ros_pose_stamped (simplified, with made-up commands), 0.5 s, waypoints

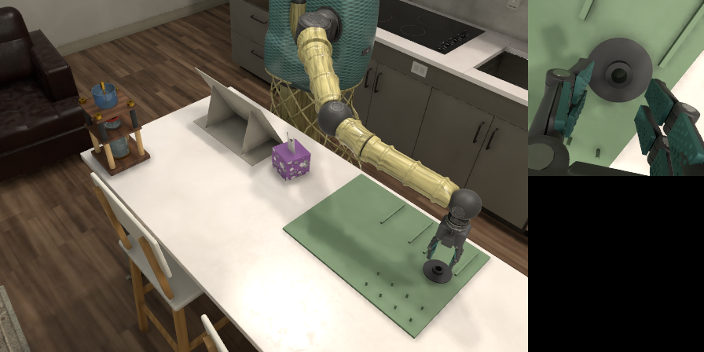R 941 -581 99, 0 0 -100, 99 17 0, 54. Base. Camera 1165 -1615 1250, -52 53 -67, 71 70 1
pose: {position: {x: 0.9415, y: -0.5808, z: 0.0989}, orientation: {x: 0.644, y: 0.765, z: 0.001, w: 0.001}}
gripper: {position: 0.0544}
base: {forward: 0.0000, left: 0.0000, turn_left: 0.000}

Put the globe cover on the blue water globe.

pose: {position: {x: 0.9451, y: -0.5798, z: 0.0398}, orientation: {x: 0.644, y: 0.765, z: 0.001, w: 0.002}}
base: {forward: 0.0001, left: 0.0000, turn_left: 0.000}
